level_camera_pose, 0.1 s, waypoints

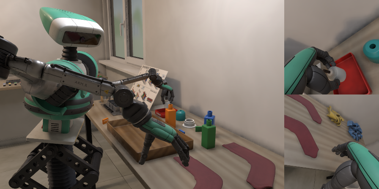R 50 360 667, 0 100 0, 100 0 6, 96, tips 15 -12 123, 21 106 124, 4 106 125, -13 107 122, -28 104 102. L 151 464 1629, -2 99 10, -85 4 -53, 33, tips 15 -23 124, 24 -70 125, 6 -71 125, -10 -43 56, -22 -42 51. Base. Camera 556, -1 25 97, 100 2 0
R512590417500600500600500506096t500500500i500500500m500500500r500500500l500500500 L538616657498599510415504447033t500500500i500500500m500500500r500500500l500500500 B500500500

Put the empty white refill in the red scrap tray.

R512590416 L538616658498599510415504447019t501490498i500504499m500505499l501501500
